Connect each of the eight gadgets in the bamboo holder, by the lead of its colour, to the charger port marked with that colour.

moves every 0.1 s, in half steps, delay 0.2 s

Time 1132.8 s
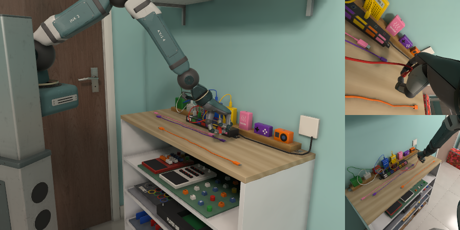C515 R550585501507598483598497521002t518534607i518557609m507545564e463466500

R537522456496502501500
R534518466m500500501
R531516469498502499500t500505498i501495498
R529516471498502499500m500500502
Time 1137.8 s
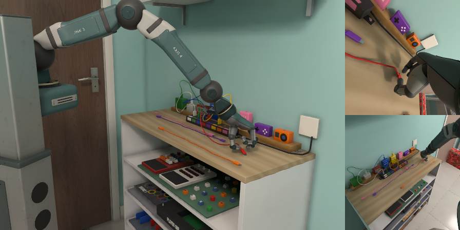C515 R565594488505597477598500522010t517529607i517565608m507544574e471482495

hold
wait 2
Rt500504500i501494500
hold
Ri501494500
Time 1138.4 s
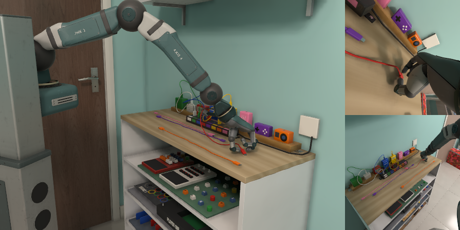C515 R565595488505597477598500522010t517529607i517565608m507544574e471482495

Rt500502500i500494500
Rt500502500i500494500
Rt500498499i500499499
Rt501501498i501498497m500500499
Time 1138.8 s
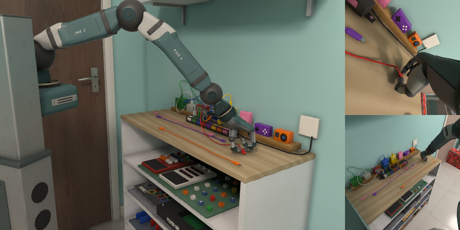C515 R565595488505597477598500522003t517533607i518558609m507544574e471482495

Rt501505497i501496496m500500497
Rt501507497i501494497
Rm500500497
Rt500507497i501492497m500500497
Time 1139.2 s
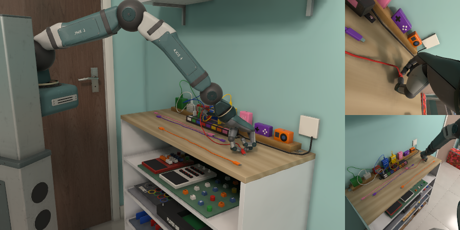C515 R565595488505597477598500522002t518533606i519557607m507544572e471482495

Rm500500497
Rm500500497
hold
Rm500500497
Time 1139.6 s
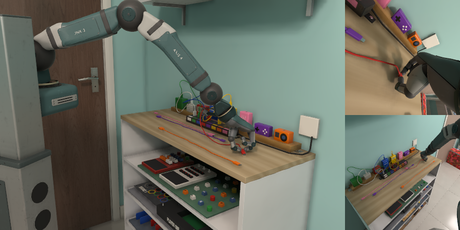C515 R565595488506597477598500522002t518533607i518557609m507544568e471482495

R500496500
R500488500
R500482500i502492495m500501498
R500482500
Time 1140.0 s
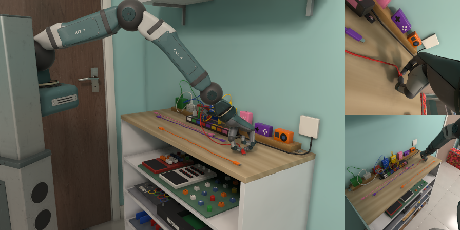C515 R565594488506597477598500522002t518533607i518556609m507544565e471482495

R500486500
hold
hold
Rt500506497i500494497m500500499
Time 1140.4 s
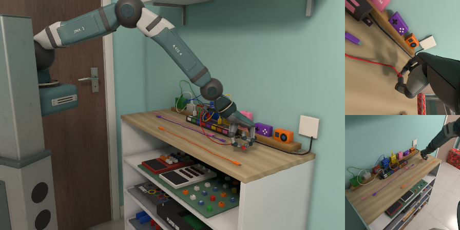C515 R565591488505597477598500522002t518533607i519556608m507545564e470480495

Rt500503498i500496498
hold
Rm500500501
hold
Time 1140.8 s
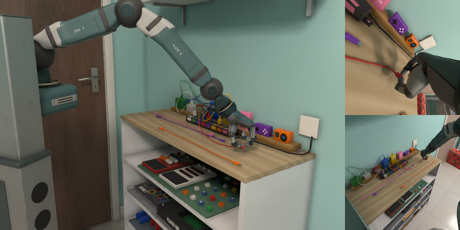C515 R565591488505597477598500522002t518533607i519556608m507545563e470480495

Rm500500502
hold
hold
hold
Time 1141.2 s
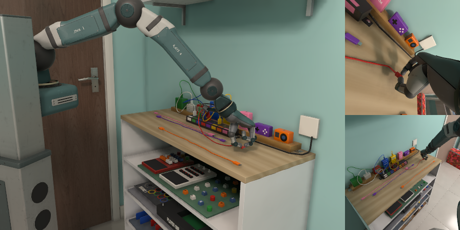C515 R565591488505597477598500522002t518533607i519556608m507545565e470480495

hold
hold
hold
hold
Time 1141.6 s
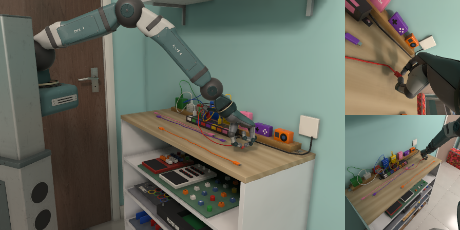C515 R565591488505597477598500522002t518533607i519556608m507545565e470480495

R500508500
R501516498
R503520497
R504518495
R501510496
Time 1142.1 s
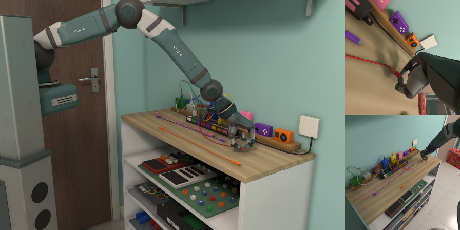C515 R565593487505597477598500522002t518533607i519556608m507545565e471482494

hold
hold
hold
Rt500501499i500498499
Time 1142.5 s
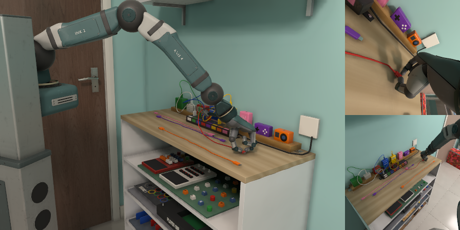C515 R566595487505597477598500522002t518533607i519556608m507545565e471483494

Rt499500500i500499500
Rt500498500i500502500
Rt500495500i500505500
Rt500494501i499508500m500499502
Rt500498500m500499505
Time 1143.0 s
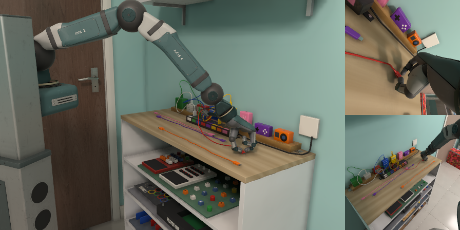C515 R566595487505597477598500522005t518532607i519558608m507545565e471483494

Ri499504499m499500506
Ri500501499m499500506
Rt500501499m500500505
Rm500500502
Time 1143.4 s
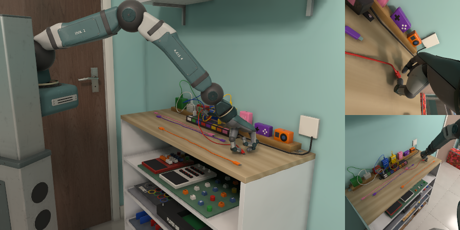C515 R566595487505597477598500522010t518529607i518564608m506544571e471483494

Rm500500502
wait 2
R499494502
R497488503
R497484503
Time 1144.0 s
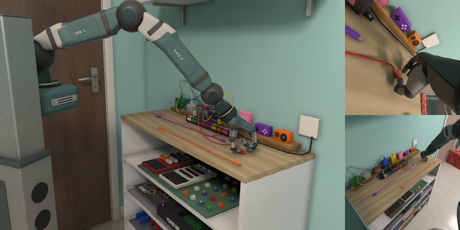C515 R566595487505597477598500522009t518530606i518564608m506544574e471483494

R499484502
R499490502
hold
hold
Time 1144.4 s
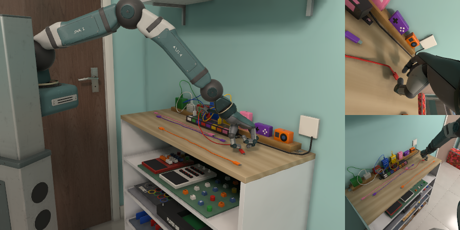C515 R565592488505597477598500522009t518530606i518564608m506544574e470480495

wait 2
R498508508
R496516515502500501500
R497518512
R499514504
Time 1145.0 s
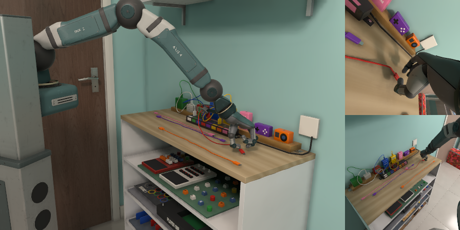C515 R565593489505597478598500522009t518530606i518564608m506544574e470481495

R499512502
R499510502
R500506500
hold
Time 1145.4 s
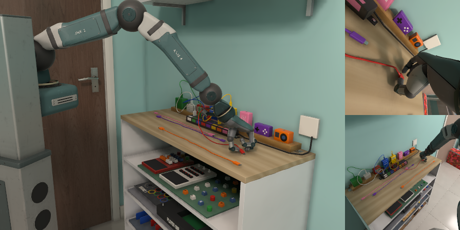C515 R564596490505597478598500522009t518530606i518564608m506544574e471483495

hold
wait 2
Rt500505500i500495500
hold
Ri500495500
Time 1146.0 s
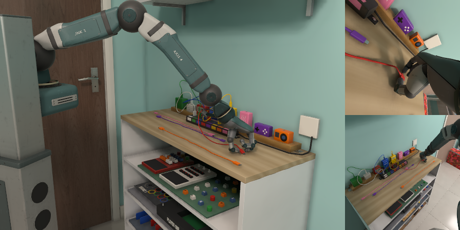C515 R565597490505597478598500522008t518530606i518564608m506544574e471483495

Ri501495500
Ri501495500
Rt500499499i500498499
Rt500502498i500497497m500500497
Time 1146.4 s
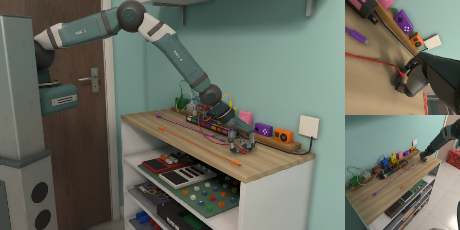C515 R565597490505597478598500522002t518534607i518558609m506544574e471483495

Rt501505497i501495496
Rm500500497
Rt501507497i501493497m500500497
Rm500500497
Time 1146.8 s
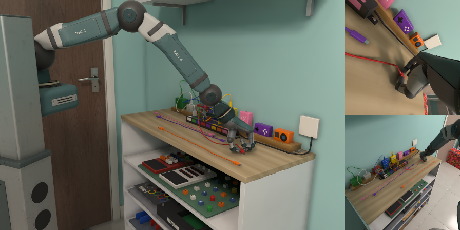C515 R565597490505597478598500522002t518534605i519558607m506544571e471483495

Rm500500497
Rm500500497
R500496500
R500488500m500500497
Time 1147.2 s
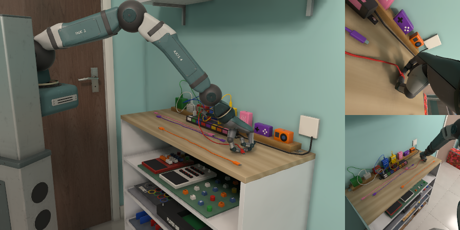C515 R565596490505597478598500522002t518534606i518558608m506544568e471483495

R500482500
R500480500m500500497
R498486501
hold
